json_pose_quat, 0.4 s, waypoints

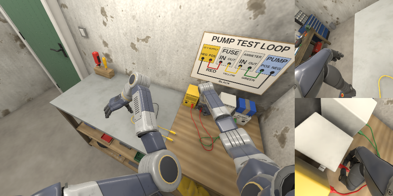R 597 -411 33, 28 24 -93, -44 -83 -34, 1, tips 18 35 106, 19 56 108, 6 45 63, -10 43 57, -22 42 51. L 498 113 196, 1 -1 -100, -3 -100 1, 96, tips 15 12 123, 21 -106 124, 4 -106 125, -13 -107 122, -28 -104 102. Base. Camera 114 -7 687, 70 -4 -72, -6 -100 0
{"right": {"position": [0.597, -0.411, 0.033], "rotation": [0.152, -0.951, 0.246, -0.109], "gripper": 0.001, "thumb": [0.018, 0.035, 0.106], "index": [0.019, 0.056, 0.108], "middle": [0.006, 0.045, 0.063], "ring": [-0.010, 0.043, 0.057], "little": [-0.022, 0.042, 0.051]}, "left": {"position": [0.498, 0.113, 0.196], "rotation": [0.003, 1.000, -0.015, 0.003], "gripper": 0.096, "thumb": [0.015, 0.012, 0.123], "index": [0.021, -0.106, 0.124], "middle": [0.004, -0.106, 0.125], "ring": [-0.013, -0.107, 0.122], "little": [-0.028, -0.104, 0.102]}, "base": [0.000, 0.000, 0.000]}

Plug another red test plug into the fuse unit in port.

{"right": {"position": [0.603, -0.413, 0.033], "rotation": [0.151, -0.951, 0.246, -0.112], "gripper": 0.000, "thumb": [0.022, 0.057, 0.090], "index": [0.023, 0.036, 0.093], "middle": [0.006, 0.044, 0.064], "ring": [-0.010, 0.042, 0.058]}, "left": {"position": [0.499, 0.113, 0.196]}, "base": [0.000, 0.000, 0.001]}
